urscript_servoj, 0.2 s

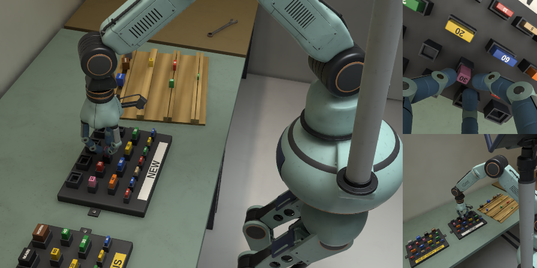R joints -25 33 90 -4 50 -63, 483 232 75, 0 0 -100, 0 100 0, 17, tips 0 -25 147, 10 6 147, -10 6 147. Torso joints 273. Base. Camera 150 1034 864, 10 -75 -65, -98 -19 7
servoj([-0.4360, 0.5730, 1.5701, -0.0710, 0.8724, -1.0959])
rq_move(225)
set_thumb([0.000, -0.025, 0.147])
set_index([0.010, 0.006, 0.147])
set_middle([-0.010, 0.006, 0.147])
set_torso([0.273])
set_base([0.000, 0.000, 0.0000])

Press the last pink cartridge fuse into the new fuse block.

servoj([-0.4274, 0.5550, 1.5798, -0.0719, 0.8812, -1.1019])
rq_move(241)
set_thumb([0.000, -0.012, 0.147])
set_index([0.009, 0.005, 0.147])
set_middle([-0.009, 0.005, 0.147])
set_base([0.000, 0.000, 0.0001])
